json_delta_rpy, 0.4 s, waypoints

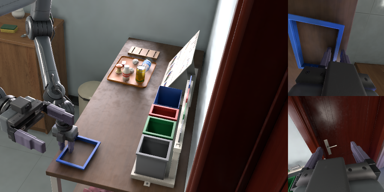R 438 -246 1286, 100 0 -4, 0 -100 0, 94. L 179 90 794, 0 0 -100, -99 -14 0, 33. Base. Camera 815 -651 1797, -30 75 -59, 90 44 9

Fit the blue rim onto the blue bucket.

{"left": {"position": {"x": 0.1, "y": 0.3, "z": -0.3}, "rotation": {"roll": 0.1, "pitch": 0.4, "yaw": 0.0}, "grip": 0.00}, "base": {"forward": 0.0, "left": 0.1, "turn_left": 0.0}}
